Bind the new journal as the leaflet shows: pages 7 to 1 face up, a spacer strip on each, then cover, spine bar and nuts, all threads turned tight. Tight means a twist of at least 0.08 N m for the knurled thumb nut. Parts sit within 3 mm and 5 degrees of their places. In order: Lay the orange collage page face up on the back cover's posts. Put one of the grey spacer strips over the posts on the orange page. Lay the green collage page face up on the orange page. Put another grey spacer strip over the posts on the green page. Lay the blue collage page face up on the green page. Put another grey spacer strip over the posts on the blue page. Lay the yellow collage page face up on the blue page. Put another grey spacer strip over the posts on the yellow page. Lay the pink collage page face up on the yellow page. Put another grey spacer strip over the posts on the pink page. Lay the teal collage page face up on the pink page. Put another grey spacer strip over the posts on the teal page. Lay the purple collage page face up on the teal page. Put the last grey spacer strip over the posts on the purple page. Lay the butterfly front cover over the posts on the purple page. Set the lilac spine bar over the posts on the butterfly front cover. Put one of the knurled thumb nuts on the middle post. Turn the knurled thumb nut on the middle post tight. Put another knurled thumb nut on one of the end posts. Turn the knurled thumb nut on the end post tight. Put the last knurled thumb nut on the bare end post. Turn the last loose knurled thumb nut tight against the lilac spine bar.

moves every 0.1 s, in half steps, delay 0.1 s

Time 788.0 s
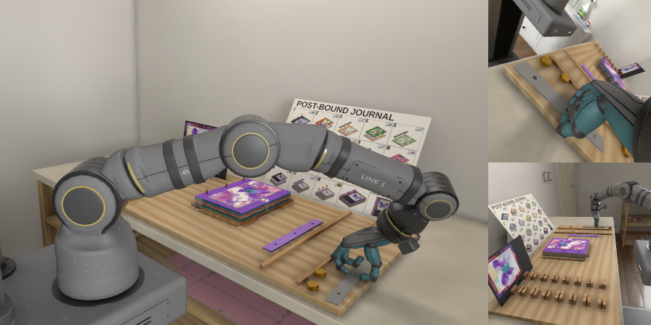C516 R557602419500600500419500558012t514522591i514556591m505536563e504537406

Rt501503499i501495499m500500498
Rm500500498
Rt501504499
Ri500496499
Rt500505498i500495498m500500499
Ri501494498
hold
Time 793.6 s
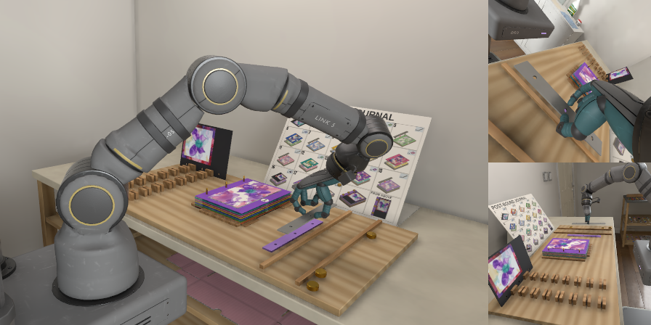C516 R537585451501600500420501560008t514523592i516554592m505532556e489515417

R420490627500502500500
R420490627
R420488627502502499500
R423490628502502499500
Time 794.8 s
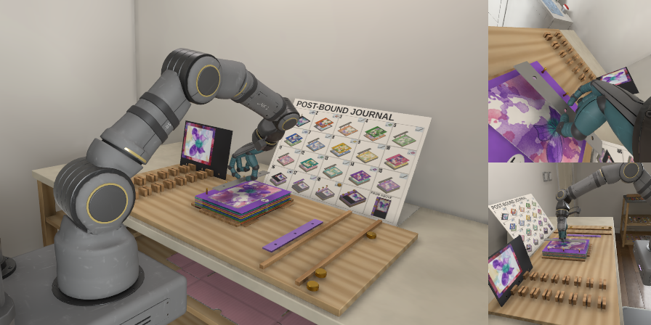C516 R503586507502600500421502562008t515523592i516554592m505532556e478514436

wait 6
R502498499
hold
hold
hold
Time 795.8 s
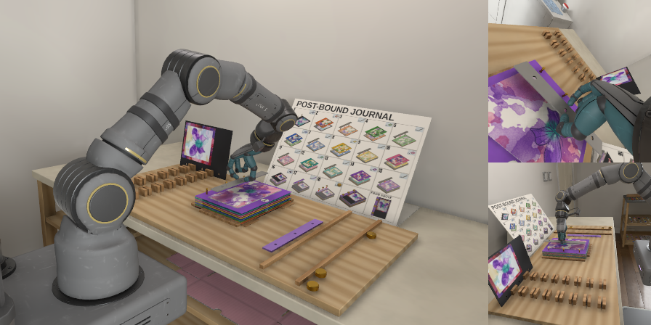C516 R503587508502600501421502562008t515523592i516554592m505532556e478514436

R502500499
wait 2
R475502513499500503500
R450506525
R441508531499500503500
R450508525499500503500
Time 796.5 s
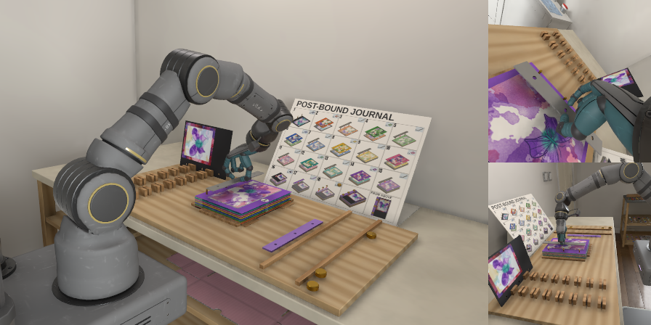C516 R498587510502600500421501562008t515523592i516554592m505532556e477514437

R470506517
hold
R495506503
R498508501
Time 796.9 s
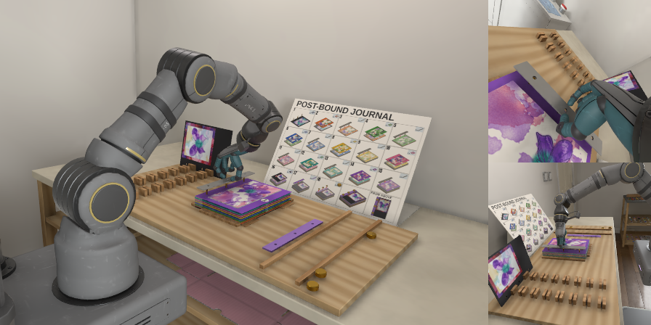C516 R493588513501600500421500562008t515523592i516554592m505532556e475514438

R498508501
R498506501e494502506
R500506500
hold
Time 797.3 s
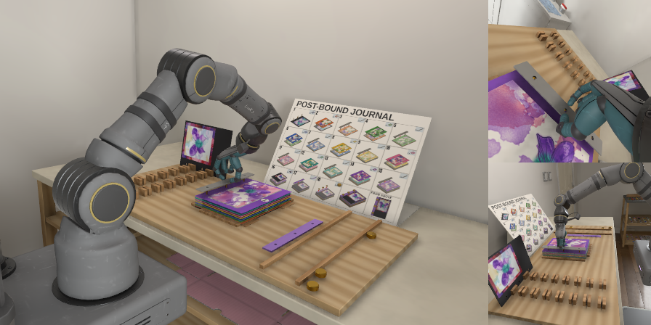C516 R493590513500600500421500562008t515523592i516554592m505532556e475514439

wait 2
R502500499
hold
R502502499
R502508499
R502514499
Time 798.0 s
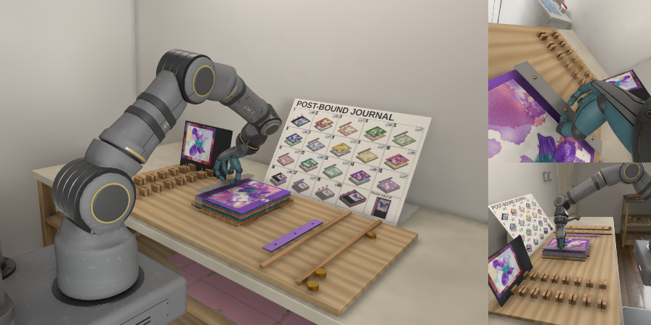C516 R493590513500600500421500562008t515523592i516554592m505532556e475514439

hold
hold
R502502499
hold
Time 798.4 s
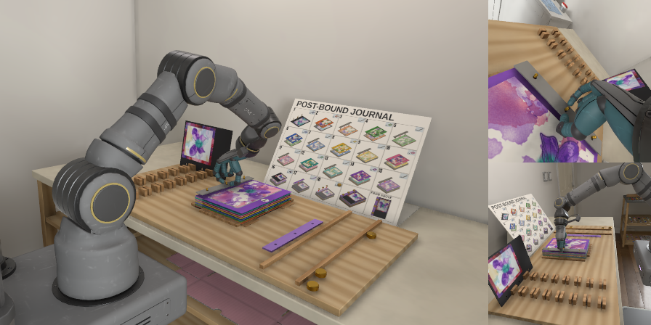C516 R493592513500600500421500562008t515523592i516554592m505532556e475515440

hold
hold
Rt501509496i501492496
Rt500500501i500499500
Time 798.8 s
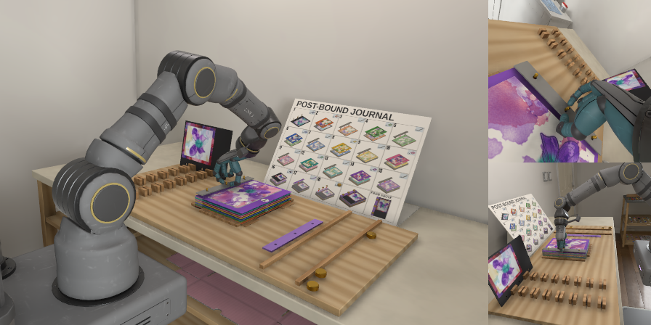C516 R493592513500600500421500562008t515523592i516554592m505532556e475515440

Rt500499500i500501500
Rt500498500i500502500
Rt500497500i500503500
Rt499495500i499506500m500501501
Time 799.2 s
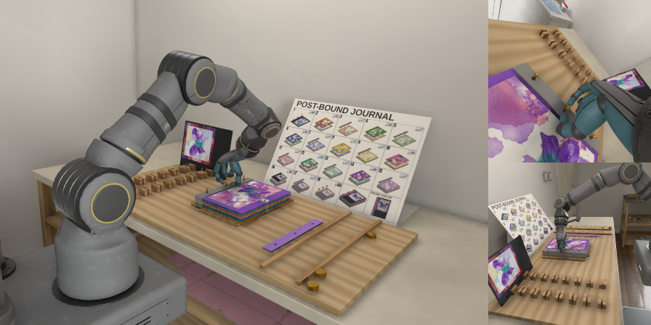C516 R493592513501600500421500562009t515522592i516555592m505532556e475515440

Rt499497499i498505499m500502503
Rm500503504
Rt500500499m500503504
Ri499500500
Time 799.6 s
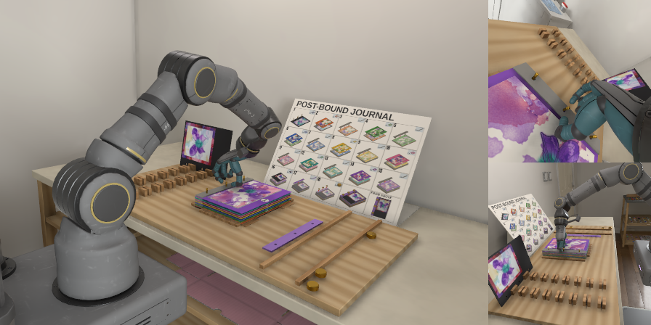C516 R493592513500600500421500562017t514518591i514561592m505534560e475515440

R500490500m500502502
R500472500m500501501
R500442500
R500410500
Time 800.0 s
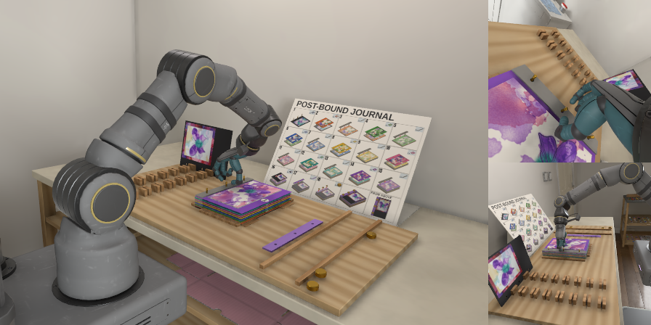C516 R493591513501600500421500562017t514518591i514561592m505536562e475515439

R500408500
R500434500
hold
R502490499
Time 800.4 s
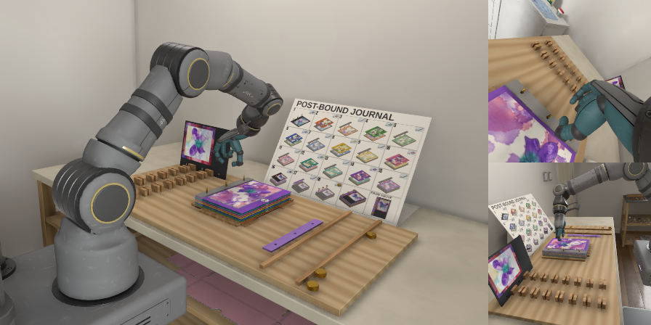C516 R493577513501600500421500562017t514518591i514560592m505536562e472511437

hold
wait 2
Rt500498503i500503504m500500503
Rt500491510i500512511m499501517
Rt500480513i501522512m498519535
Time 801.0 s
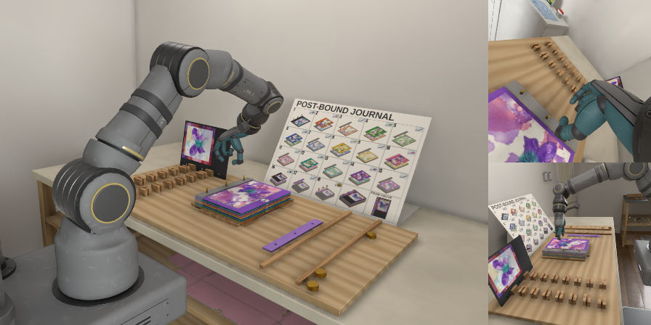C516 R493577513501600500421500562018t514518591i514561593m505536563e472511437

Rt501475509i503523507m499547538
Rt500481503i504515502m499545524
Rt499490499m500533507
Ri502501500m500516500
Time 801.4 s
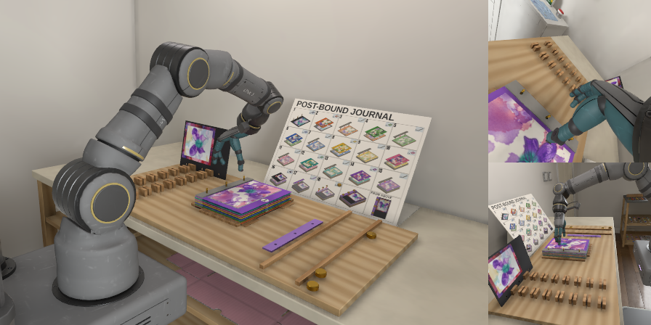C516 R493577513500600500421500562075t514493604i516588604m503574605e472511437

hold
hold
hold
hold
hold
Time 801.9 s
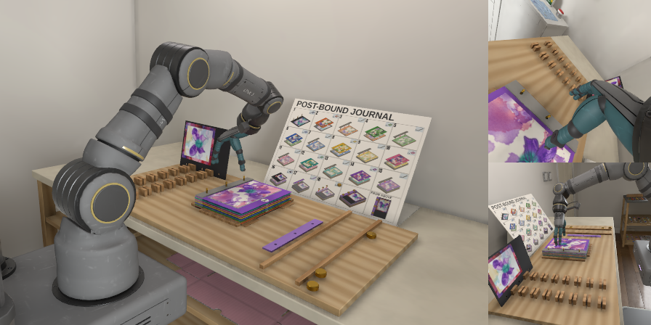C516 R493577513500600500421500562080t513490603i518589604m503589605e472511437

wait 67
R500494500
R500480500e498480501
R502464499e498462501
R502452499e498450501
R502458499e500456500
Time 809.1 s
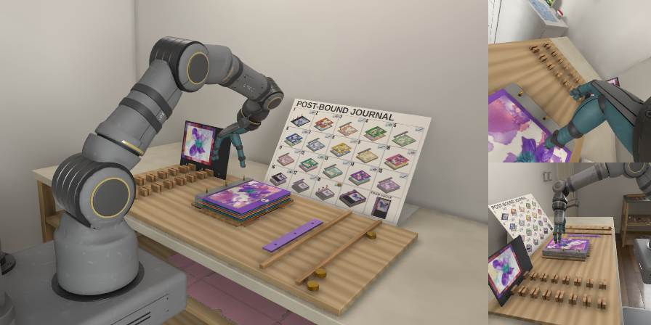C516 R493574513501600500421500562080t513490603i518589604m503589605e472509437

R500472500e500470500
Re500486500
hold
hold
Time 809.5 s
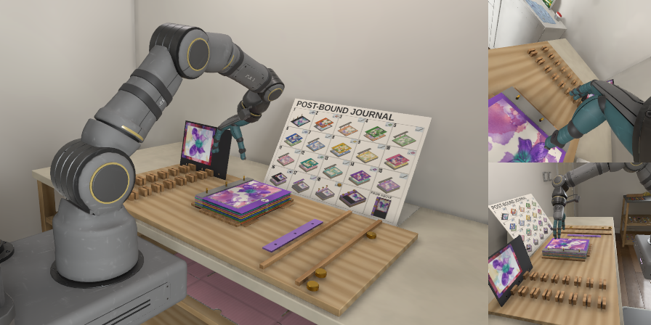C516 R493569513500600500421500562080t513490603i518589604m503589605e472503437

hold
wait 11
B500505500
B499518500
B497532500
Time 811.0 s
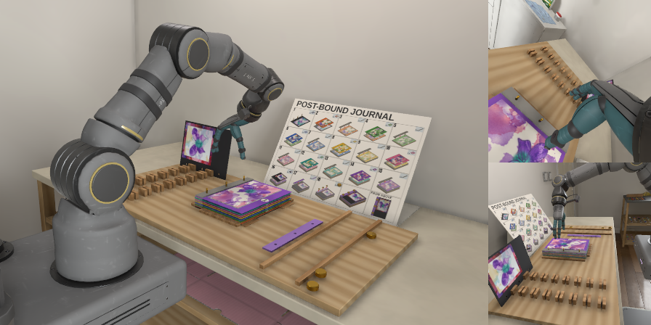C516 R493569513500600500421500562080t513490603i518589604m503589605e472503438

B496537500
B497531500
B499516500
hold
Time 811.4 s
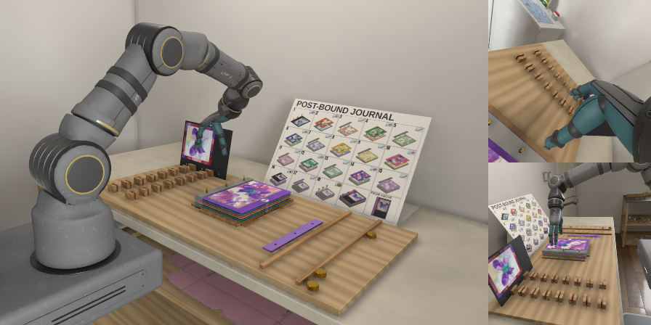C516 R480569522501600500421501562080t513490603i518589604m503589605e460503445

hold
hold
hold
hold
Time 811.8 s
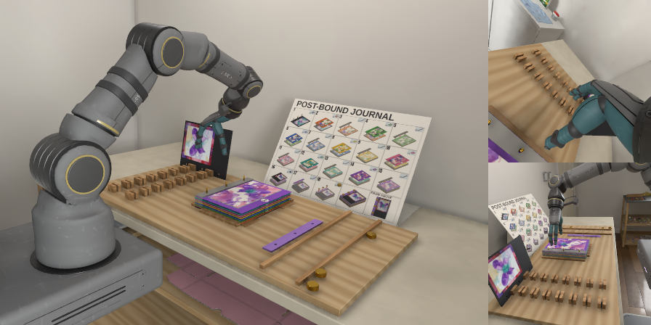C516 R480569522501600500421500562080t513490603i518589604m503589605e460503446

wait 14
R501496502500504500500t500501501i500499500
R503486519499520506500t500512502i500494501m500494500
R503472538497538514500t500517502i500489501m500489500
R504462554496554519500i500486501m500489500
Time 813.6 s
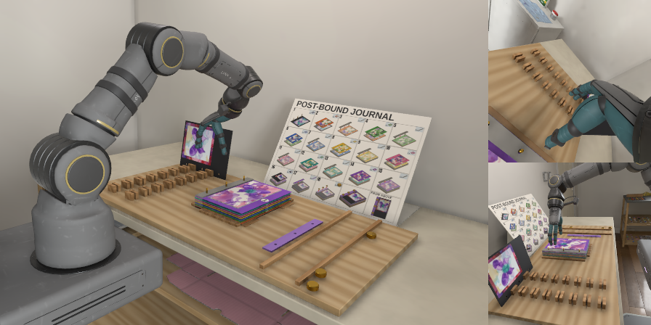C516 R480568523500600500423500564080t513492604i518586605m503588605e459503446

R506458561497562521500t500509500i500488500m500489500
R506458561497564521500t499509500i500490500m500488500
R504460562497564521500t500510500i500490500m500488500
R504462562497564521500t500510500i500489500m500488500
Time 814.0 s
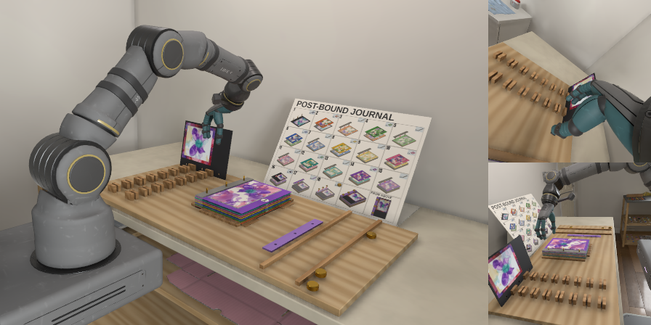C516 R481562532489599499447495585051t513508605i518570606m503573606e459504448

R504466562497564521500t500510500i500488500m500488500
R504468562497564521500t500510500i500493500m500489500
R506472561497564521500t500505499i500494499m500494499
R506474561497564521500t500504499i500496499m500498499
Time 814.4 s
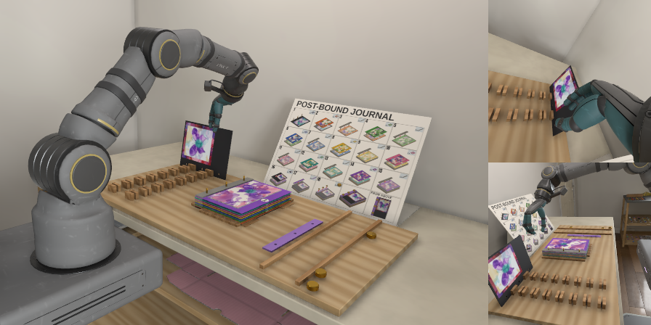C516 R481557542478597502481493598025t513520605i518558606m503558606e457505450

R506478561497566521500t501512496i500490497m500496498
R504482562497566521500t500503499i500498500m500499500
R503488560497566521500t501510497i500494498m500496499
R501492561497564521500t499495502i500504502m500500501
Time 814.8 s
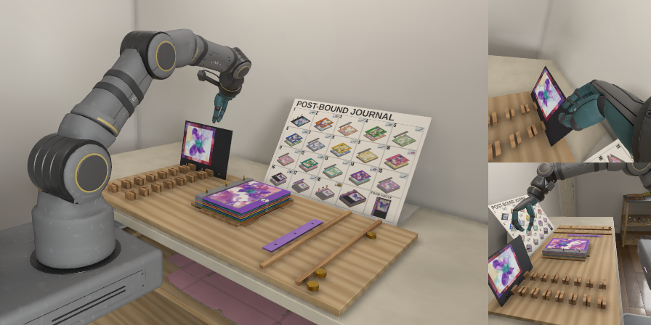C516 R481553552469594510517496598010t513529603i518550604m503554604e454506454

R501498561497564521500t500501500i500499500m500499500
R490514566496560519500t499494502i500504501m500501501
R482528568496554517500t500496501
R481528552498538511500i500503501
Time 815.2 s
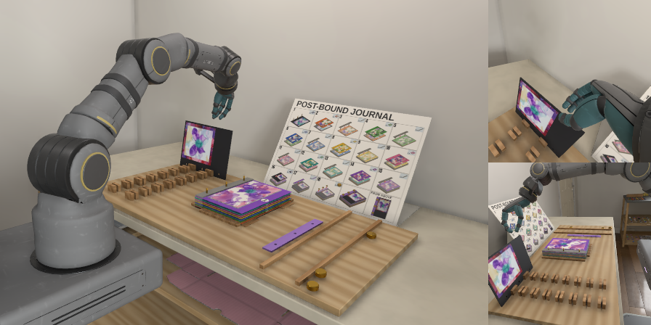C516 R481553562463591519550502586011t513529604i518551605m503553605e450511460

R488518529500522507500
R495506510
hold
hold
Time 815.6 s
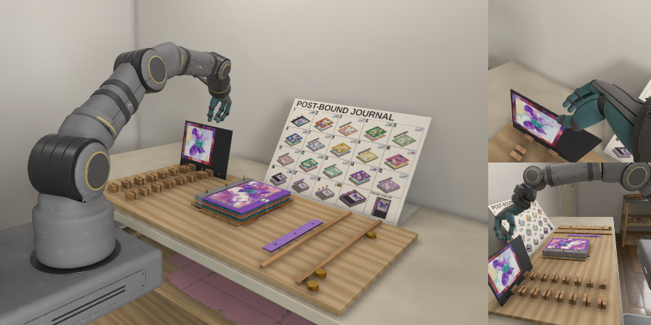C516 R479556569462589525564506577016t513525604i518554606m503554605e448515465

hold
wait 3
R501522497
R500544496
R498552494
